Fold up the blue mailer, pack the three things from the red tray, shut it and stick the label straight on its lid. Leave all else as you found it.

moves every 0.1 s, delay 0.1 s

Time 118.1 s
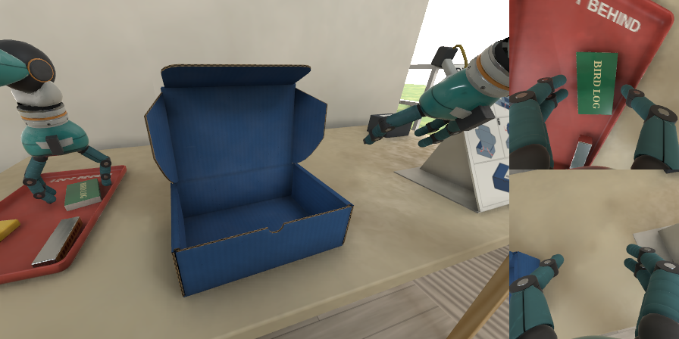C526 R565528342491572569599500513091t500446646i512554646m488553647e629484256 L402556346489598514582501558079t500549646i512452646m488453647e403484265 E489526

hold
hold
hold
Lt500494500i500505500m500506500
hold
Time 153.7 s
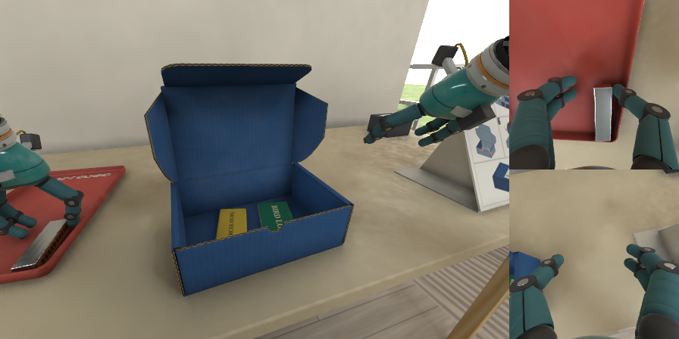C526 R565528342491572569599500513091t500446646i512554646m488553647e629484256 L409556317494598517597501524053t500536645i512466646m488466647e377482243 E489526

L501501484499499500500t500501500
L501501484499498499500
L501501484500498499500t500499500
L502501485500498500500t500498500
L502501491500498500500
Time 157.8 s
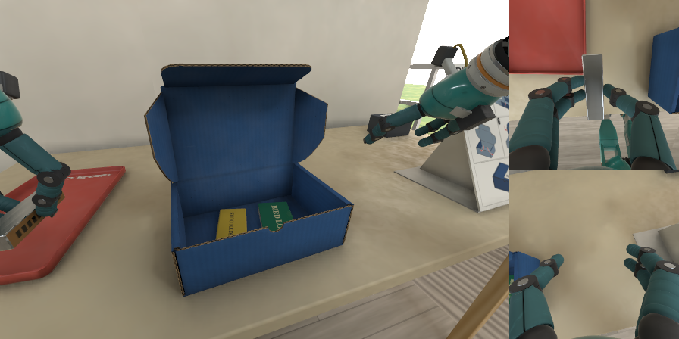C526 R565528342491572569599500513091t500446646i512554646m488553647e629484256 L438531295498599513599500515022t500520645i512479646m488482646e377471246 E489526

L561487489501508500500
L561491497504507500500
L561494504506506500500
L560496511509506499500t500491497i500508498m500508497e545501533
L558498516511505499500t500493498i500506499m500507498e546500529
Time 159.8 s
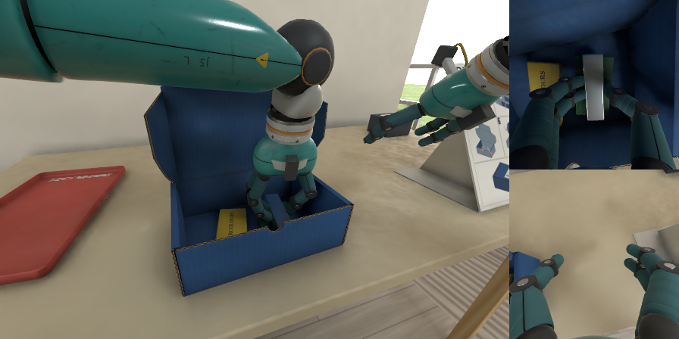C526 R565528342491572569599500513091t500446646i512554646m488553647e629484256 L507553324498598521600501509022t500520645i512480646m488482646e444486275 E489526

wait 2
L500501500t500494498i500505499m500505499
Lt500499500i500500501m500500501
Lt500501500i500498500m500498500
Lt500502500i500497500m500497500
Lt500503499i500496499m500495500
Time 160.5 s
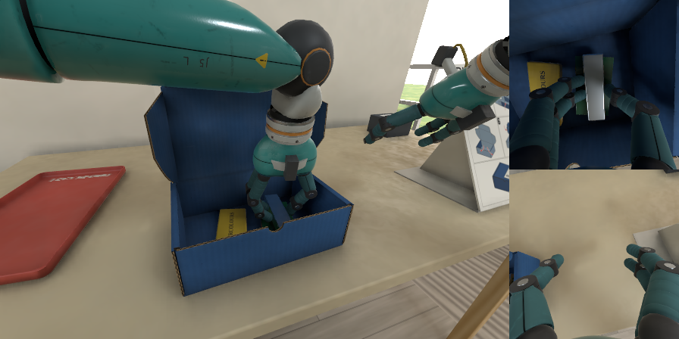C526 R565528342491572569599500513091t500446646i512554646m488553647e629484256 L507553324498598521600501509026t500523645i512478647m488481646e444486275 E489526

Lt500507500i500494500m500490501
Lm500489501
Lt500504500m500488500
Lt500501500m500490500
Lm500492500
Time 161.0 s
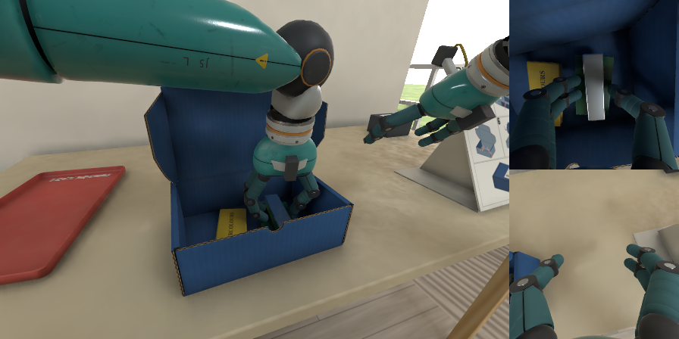C526 R565528342491572569599500513091t500446646i512554646m488553647e629484256 L507553324498598521600501509040t500529645i512472647m488471646e444486275 E489526

L500491496503501500500m500495501
L502475488507502500500m500499501
L501461479510504500500m500504501
L497454471511507500500m500505500
L487456467510509500500
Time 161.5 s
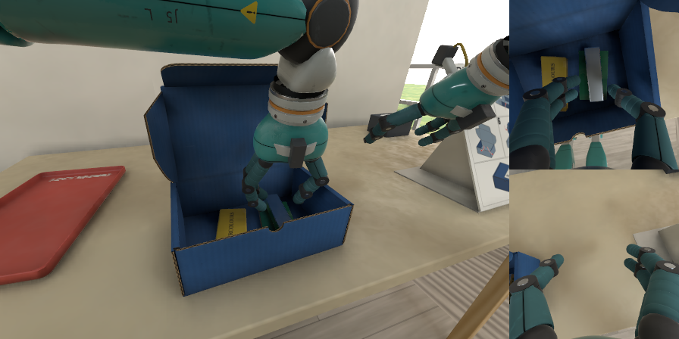C526 R565528342491572569599500513091t500446646i512554646m488553647e629484256 L507538316500594535600500503041t500529645i512472647m488470647e435479276 E489526

L475465465507508500500
L464474464504507501500
L457483465502507501500
L452489466500506500500e447497481
L451491467499505500500
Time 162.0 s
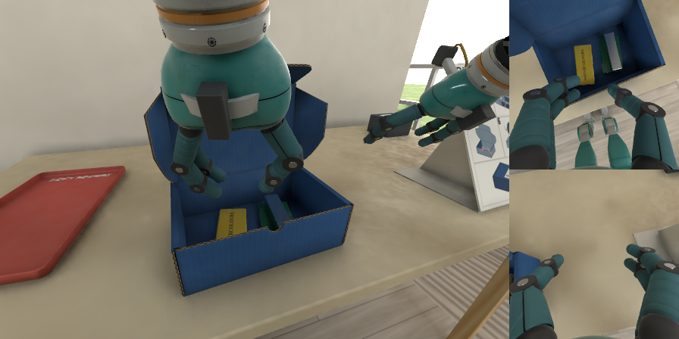C526 R565528342491572569599500513091t500446646i512554646m488553647e629484256 L488525297505590543599500489040t500529645i512472647m488471647e410473271 E489526

L448492473500504500500
L445495482502501501500
L443498494504498501500
L443502506505494500500
L443504513506492500500
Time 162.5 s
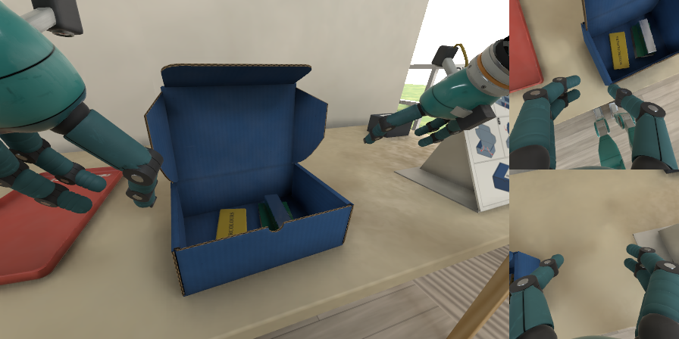C526 R565528342491572569599500513091t500446646i512554646m488553647e629484256 L458523291504588548599501490040t500529645i512472647m488471647e382470251 E489526

L444504515506492500500
L444504516506492500500e471489455
L445504517507492501500e477488458
L444504517507491501500
L444504517507491500500
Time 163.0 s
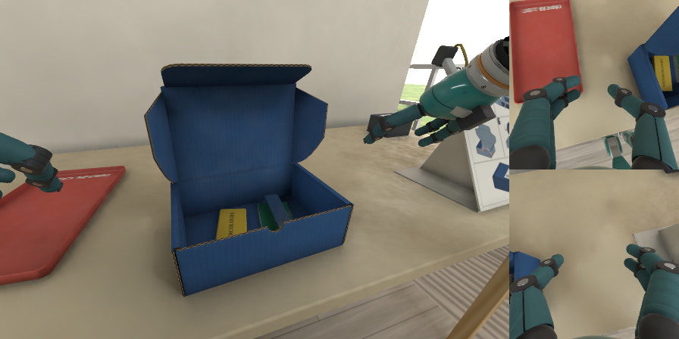C526 R565528342491572569599500513091t500446646i512554646m488553647e629484256 L427525300495581558600502505040t500529645i512472647m488471647e367465228 E489526

L444505517507492500500
L444505516507492500500
L444504516507491500500
L445504517507491500500
L457503513505494501500
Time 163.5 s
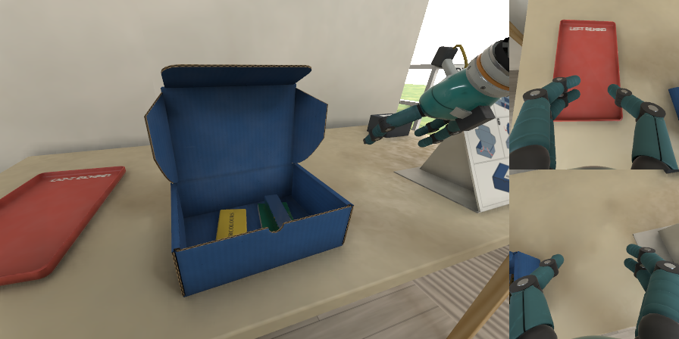C526 R565528342491572569599500513091t500446646i512554646m488553647e629484256 L396527309486574566598500521040t500529645i512472647m488471647e362462213 E489526

L479502506503497501500
hold
L501500500
hold
hold
hold
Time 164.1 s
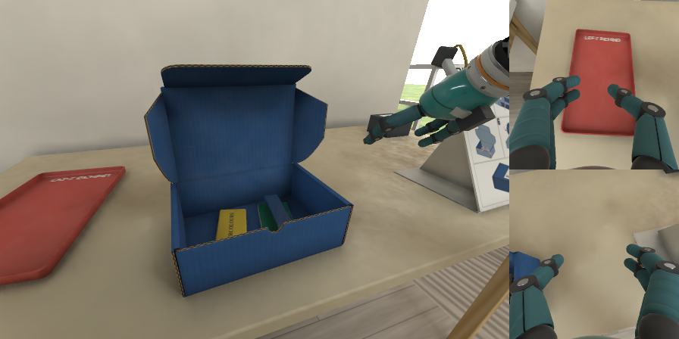C526 R565528342491572569599500513091t500446646i512554646m488553647e629484256 L391527310483572568597500523040t500529645i512472647m488471647e362462211 E489526

B496496503
B490489507
B484480512
B478474516
L502498499500500500500 B474470520
B473468521
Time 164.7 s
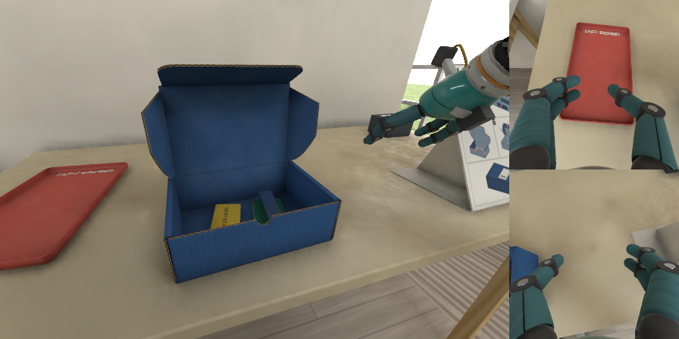C526 R565528342491572569599500513091t500446646i512554646m488553647e630484256 L391527310484572568597500523040t500529645i512472647m488471647e364462209 E489526

B473468521
B475470519
B479475516
B485481512
B491489507
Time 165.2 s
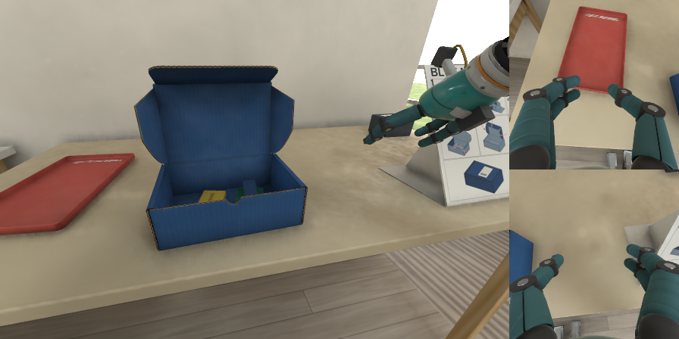C526 R565528342491572569599500513091t500446646i512554646m488553647e629484256 L391527310484572568597500523040t500529645i512472647m488471647e362462211 E489526

hold
hold
hold
hold
hold
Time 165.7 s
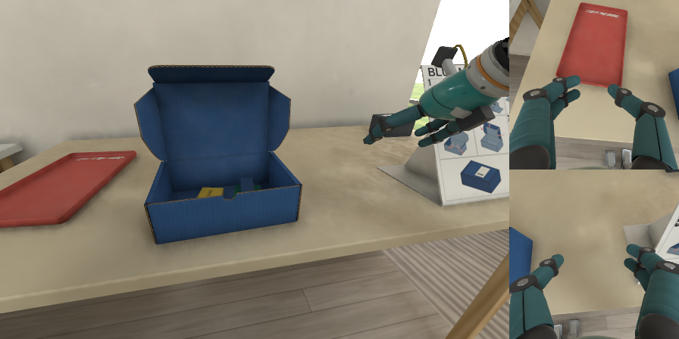C526 R565528342491572569599499513091t500446646i512554646m488553647e629484256 L391528310484572568597500523040t500529645i512472647m488471647e362462211 E489526

hold
hold
R490496507502489494500t500502500i500497500m500497500 L509496510499510506500t500503500i500497500m500498500
R480492514504478488500t500511500i500488500m500489500 L519492520499521513500t500504500i500496500m500497500
R476491517505474485500t500512500i500487500m500488500 L523490524499525515500m500497500
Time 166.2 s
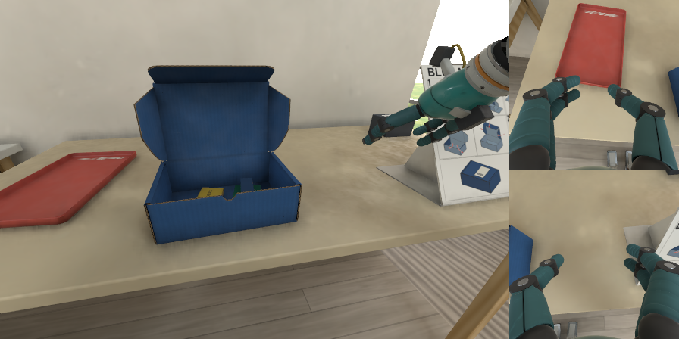C526 R562527344488571569597493524089t500447646i512553646m488552646e627483259 L394526313486571569599506513042t500530645i512471647m488471647e363463215 E489526

R476491517505473485500i500487500m500488500 L522491524499525515500
R475489517505473485500i500488500m500488500 L522490523499526515500
R476489516505474485500t500503500i500494500m500490500 L522490523499525515500
R476490516505474485500t500504500i500495500m500495500 L522489524499525516500
R476491517505473486500t500509500i500496500m500496500e486490519 L522490524499525516500
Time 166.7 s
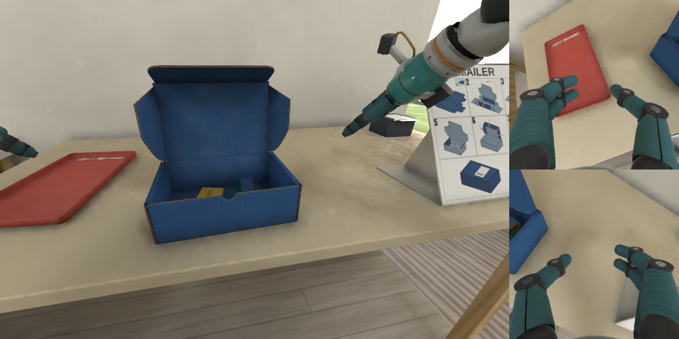C526 R549522353474570566568465564060t500458646i512536646m488535647e621481269 L406521326499571570588534468047t500533645i512468647m488469647e367463226 E489526

R477490517505473486500t500508499i500493499m500494499 L522490523499525515500
R476489517505473485500t500502500i500497500m500498500 L522490523498525515500e513490525
R476490516505474485500t500506499i500496500m500495500 L522490523498525515500
R476490517505474485500t500501500i500501501m500502501 L522489524499526515500
R476491517505473485500 L522491524499526515500
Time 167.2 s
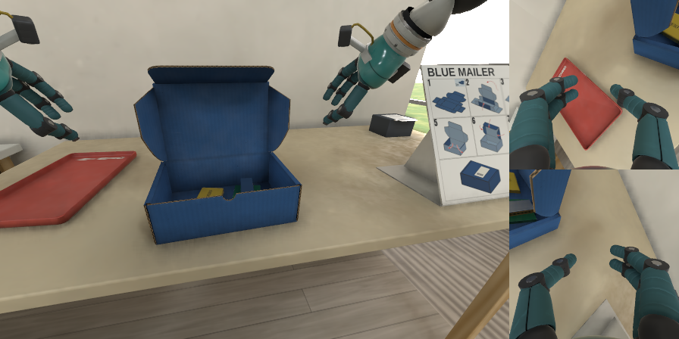C526 R535517362463574556519447582046t500467645i512530646m488530646e610477280 L419516339510574566552553433047t500533645i512468647m488468647e374459240 E489526

R475489517505473485500 L523490525499525516500
R475489516505473485500m500501500 L522490524499525516500
R477490515505475486500 L521490522499523514500
R485494509504484492500 L513493514500515509500
R495498503
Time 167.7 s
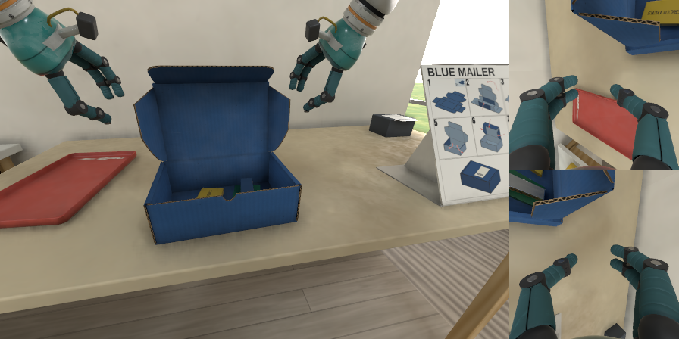C526 R523512371459580544466442574048t500467645i512532647m488532647e595473290 L431511351517580558503558419047t500533645i512468647m488468647e384457253 E489526

hold
hold
L500501500500500500500
R501500500500500499500 L500501500
R493500498500498499500 L508500501500502500500
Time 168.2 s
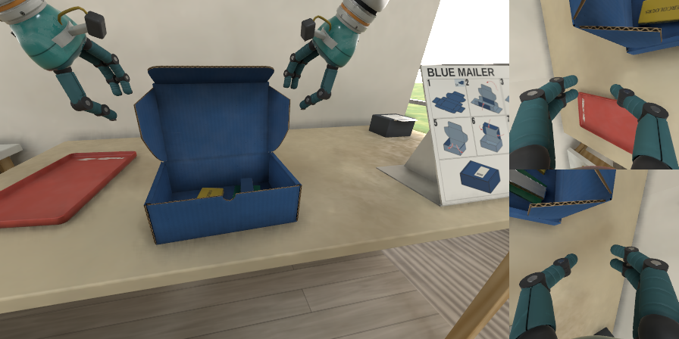C526 R522512371458580544464442573048t500467645i512532647m488532647e595473290 L431511351517580558500559419047t500533645i512468647m488468647e384457253 E489526

R478499494500495500500 L523499503500505500500
R467500491500493500500 L533500505500506500500
R466500490500493500500 L535501506500507500500
R470500489500494500500 L532500504500506500500
R474500488500494500500e489498505 L529500501500506500500
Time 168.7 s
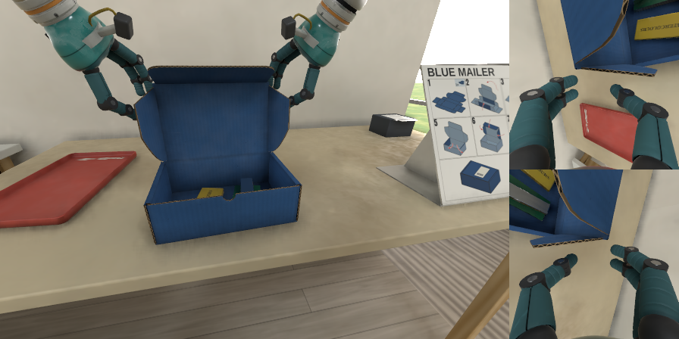C526 R509511367455580539457442569048t500467645i512532647m488532647e588474293 L445511353523580556492558419047t500533645i512468647m488468647e391458259 E489526

R483503483501496500500 L523502492501504500500
R492506475502498501500t500501500 L518506480502502500500e495496496
R500510471503499501500 L513510473503501501500
R504514471503500501500 L510513472503500501500
R505517473504500501500 L509517473504500500500t500501501
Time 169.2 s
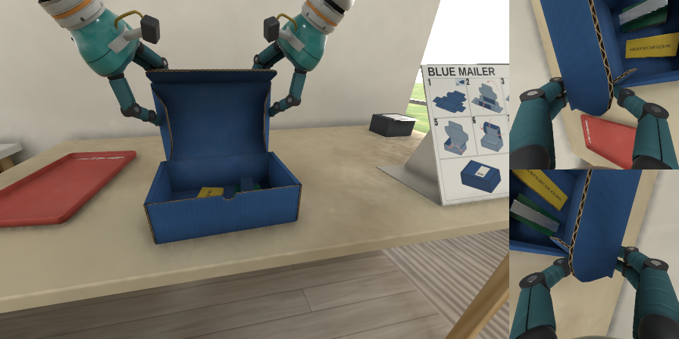C526 R504514355453578540453439564048t500467645i512532647m488532647e594476291 L455513345524578557487561422047t500533645i512468647m488468647e389457258 E489526

R504520475504500501500 L508520475504500501500
R503523478504500501500 L507523477504500501500
R503526480505500501500t500500501 L507526480504500501500
R503528482505500501500 L506529482505500502500
R504528485505500501500 L505529484505500502500t500499500i500504499
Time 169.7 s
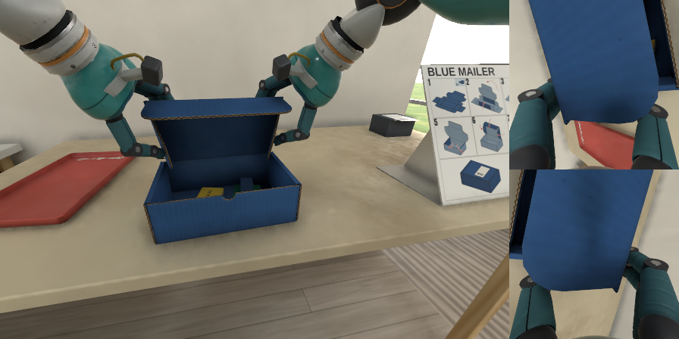C526 R506526343451574546454433559048t500467646i512532647m488532647e602484284 L458525333523574564487567427050t500534646i512465647m488468647e385465255 E489526

R503523489504500501500 L503524488504500501500
R501511495 Li500506499
R500502499501500500500 L500504499t500499499
Rt500501499 Li500507500
hold
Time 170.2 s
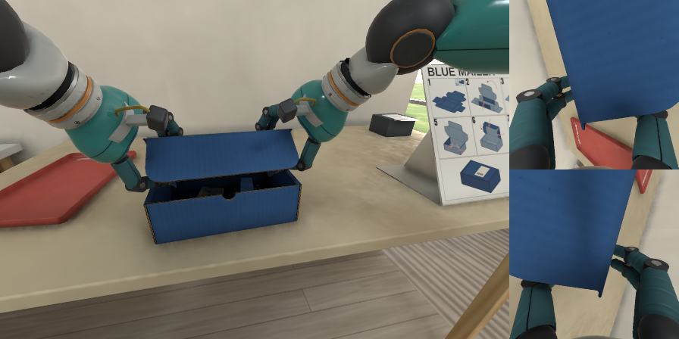C526 R507533339450571550455430555049t500466646i512532647m488532647e604488282 L460532329522570568486571431050t500534646i512465646m488468647e385471254 E489526

R504498502500501500500t500493499i500507500m500508500 L495500500t500509499i500498500m500491500
R512495506500503500500t500484499i500513500m500514500 L486495500499498501500t500515499i500491500m500486500
R520490509499505500500t500483499 L476490500499495500500t500517500i500489500
R526485512498506500500t500490500 L470484500498494499500t500509500i500491500
R531481515496507500500t500499500e514477495 L465482500496493499500t500502501
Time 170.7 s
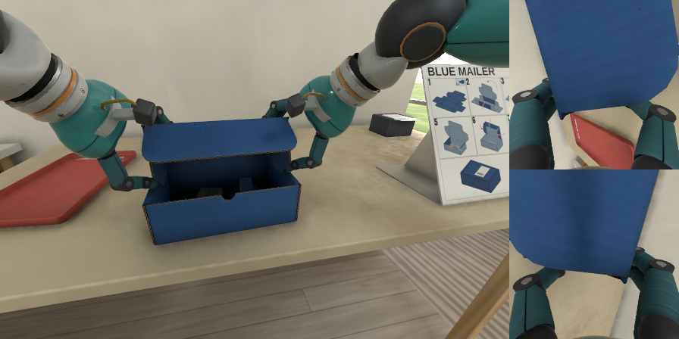C526 R513530342453571552458430558075t500452645i512543647m488544647e608484280 L453529329519571568489570429076t500548645i512455647m488456647e380467249 E489526

R535479518495508499500 L461479501495493499500t500497500
R527483514496506499500 L469484501496494499500i500501500
R513491507 L485491501498497499500t500498500i500502500
L497498500
hold
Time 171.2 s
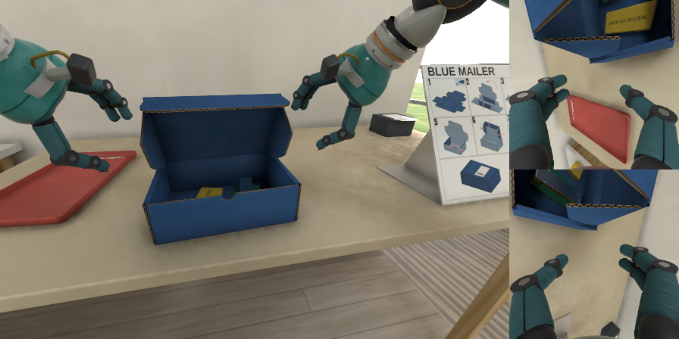C526 R525523348459575552463434566076t500453645i512545647m488545647e612477278 L439521329515575565497566425076t500547645i512453647m488455647e376460244 E489526

hold
hold
hold
R499500500 L500500501
hold
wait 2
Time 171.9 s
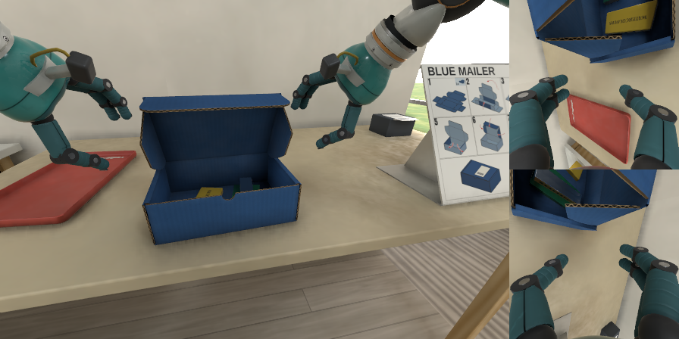C526 R525522348459575552463434566076t500453645i512545647m488545647e612477278 L439521329514575565497566425075t500547645i512454647m488455647e376460244 E489526

R511496497497510508500t500509501i500492500m500492500 L503491501492496490500
R522493494495519517500t500513501i500488500m500489500 L506483503483492481500
R527491492495523520500t500512500i500488500m500488500 L508477504480491477500
R527491492494523519500t500511500i500488500m500488500 L509478504480491476500
R526490493495523519500t500512500i500488500m500488500 L508479504480490476500
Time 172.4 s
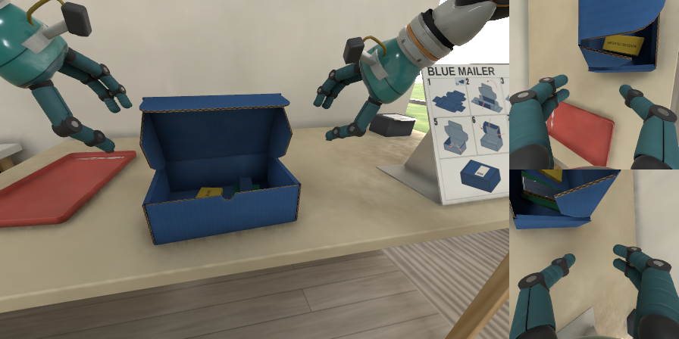C526 R535518345457568560503435576050t500466646i512533647m488534647e621476269 L442513330532582546524540412075t500547645i512454647m488455647e377456245 E489526

R527491492496524518500t500512500i500488500m500487500 L508479504480490475500
R530494489500524513500t500509497i500493498m500493498 L511480504480491475500
R532496487506523505500t500503500i500497500m500497500 L514481504480491476500
R527501486512517493500t500508498i500494498m500494498 L522483504481492478500e511507513
R521506487516511483500t500517494i500487496m500486496 L532487505484493480500e514507515
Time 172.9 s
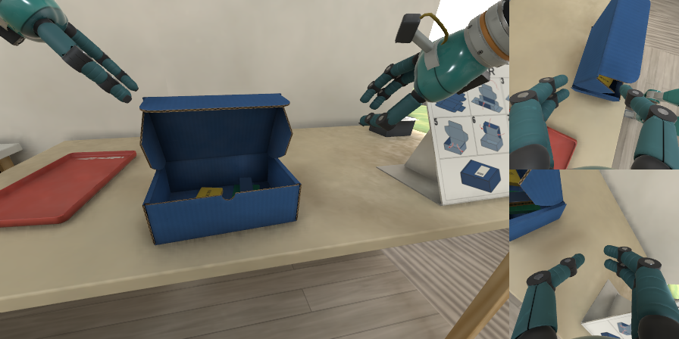C526 R551515339475557578541433562027t500478645i512521646m488522646e630476257 L450502332562574525547490412075t500546645i512454647m488455647e381460250 E489526

R515508489517506476500t500502500i500498500m500498500 L542495505490495487500
R511509490516503474500t500494502i500504501m500503501 L547506505496497495500
R509509491515501473500i500507503 L542516507499499499500
R507509492514499475500m500504501 L533524509
R503505496509499484500e496510502 L516530509501500501500
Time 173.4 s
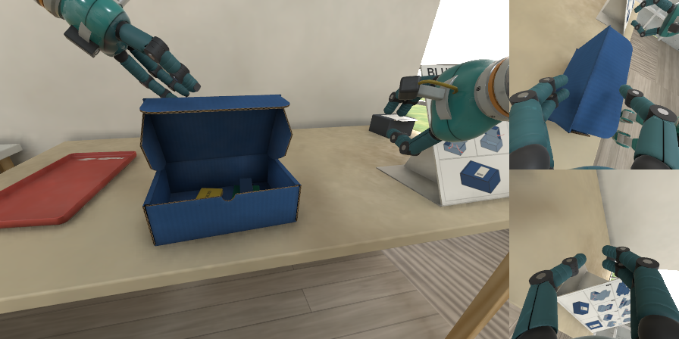C526 R558520334501537593506407537025t500478645i512521647m488520646e627488257 L472507335570569521549476416075t500547645i512454647m488455647e391465260 E489526

L504532506504500502500
L501529499507501506500
R500501500 L502524492510501511500
L503519488512500513500
L504519487513500513500e497480498
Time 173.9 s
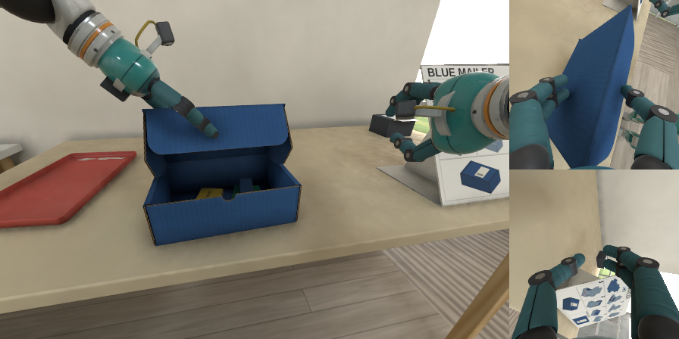C526 R558520334502534594501406534026t500478645i512521647m488521646e627488257 L474521334560574530550495413076t500548645i512454647m488455647e392466260 E489526

L503520488514500512500t500498500
L502521489514500511500
L503524488513499512500t500497500
L503523489511498511500
L502515493507498507500
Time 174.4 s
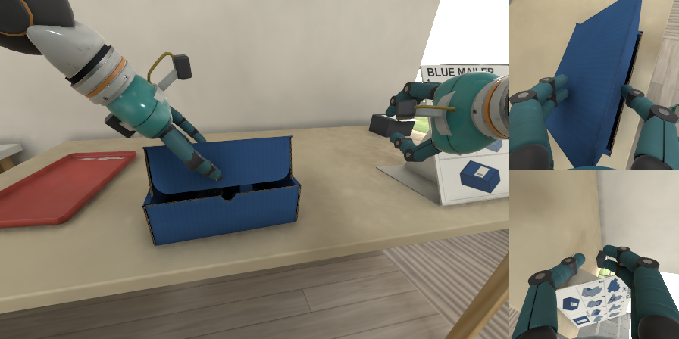C526 R558520334502534594501406534026t500478645i512521647m488521646e627488257 L476532328544575549548527416078t500548645i512454647m488452646e392461261 E489526

Lt500496500i500502500m500505500
Lt500494500i500504500m500508500
Li500504500
hold
hold
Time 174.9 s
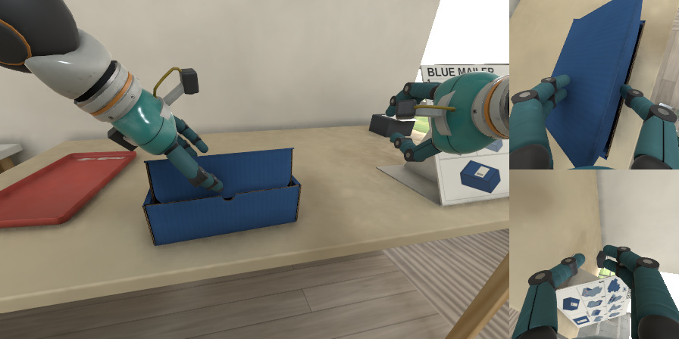C526 R558520334502534594501406534026t500478645i512521647m488521646e627488257 L476533327542575552548530418075t500546645i512458647m488451646e392463261 E489526

R500500501 Lt500496500m500507500
hold
Lt500497500
Lt500498500i500499500m500505500
Lt500499500i500498500
Lm500504501
L499501500497498497500i500499500m500502500
L502501498493494492500t500499500i500501500m500501500
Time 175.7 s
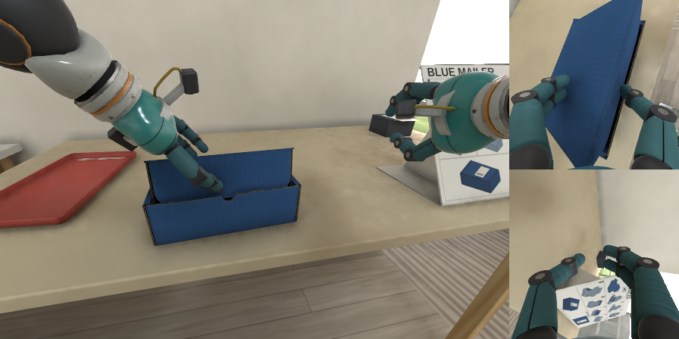C526 R558520334502534594501406534026t500478645i512521647m488521646e627488257 L476533327543575551549529417076t500547645i512457647m488450646e392463261 E489526

L503502497490492488500t500501500i500499500m500499500
L503504496488492487500t500502500
R500500500 L503505497487492488500e499502500
L503504499488491489500e501502501
L503505500489491491500m500504500
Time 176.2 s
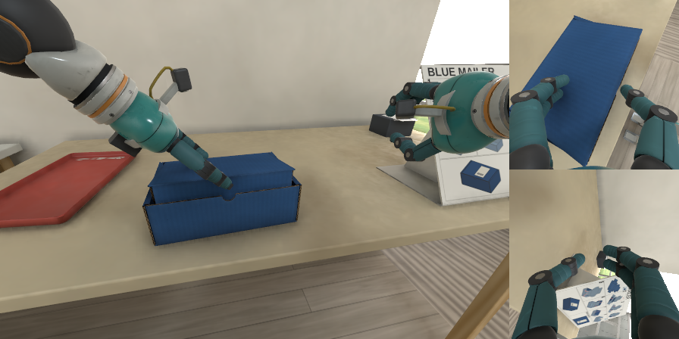C526 R558520334502534594501406534026t500478645i512521647m488521646e627488257 L478534326551574544563501423081t500548645i512456647m488445646e391465260 E489526

L502507499491492494500m500505500
L502507500494495496500m500506500
hold
Lm500505501
Lm500505501
hold
L499495498499499500500t500496500i500505500m500509501
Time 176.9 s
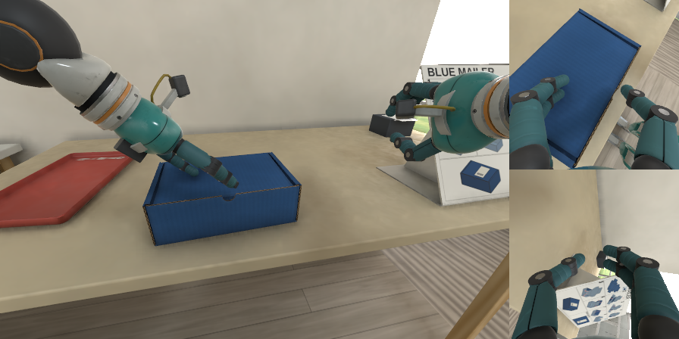C526 R558520334502534594501406534026t500478645i512521647m488521646e627488257 L479536326553574542569492428080t500549645i512456647m488448646e392466260 E489526

L495482495498498500500m500508501
L483472491498495501500i500505500m500506501
L467473483497489502500t500497500i500505500m500505500
L456479478495484504500i500505500m500505500
L451481477495482505500t500496500i500505500m500505500
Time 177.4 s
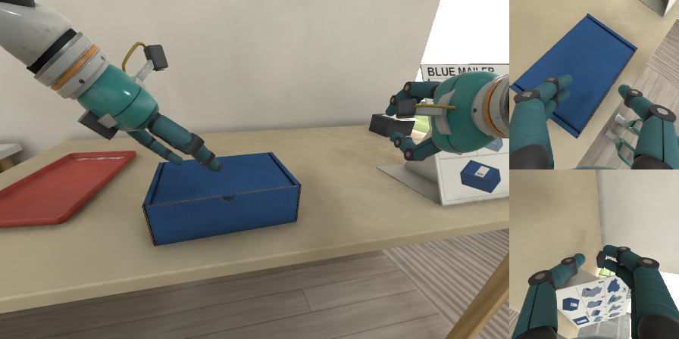C526 R558520334502534594501406534026t500478645i512521647m488521646e627488257 L468525320545577545577491437068t500544645i512462647m488457647e382458251 E489526

L451482477495481505500t500495500i500505500m500505500e478477467
L451483476495481505500t500495500i500505500m500505500
L450483476494481505500t500495500i500505500m500505500
L450483477494481505500t500495500i500505500m500505500
L450483477494481506500t500495500i500506500m500505500
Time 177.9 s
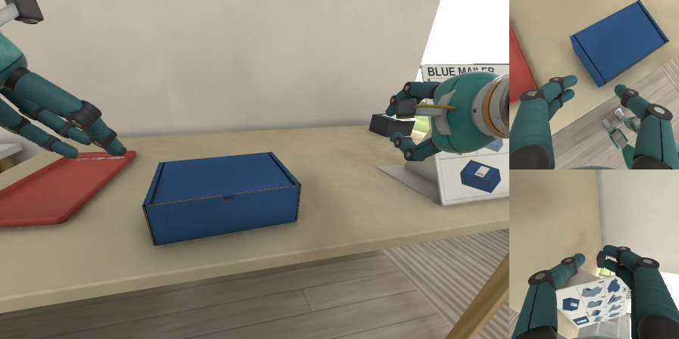C526 R558520334502534594501406534026t500478645i512521647m488521646e627488257 L441516307521584550595494469054t500538645i512469647m488464647e371447231 E489526

L451483477494481506500t500495500i500506500m500505500
L462487482496486504500t500495500i500506500m500505500e494489473
L482494492498493502500t500495500i500506500m500505500e498494488
L496499499t500495500i500506500m500505500e501496499
Lt500495500i500506500m500505500e501499502
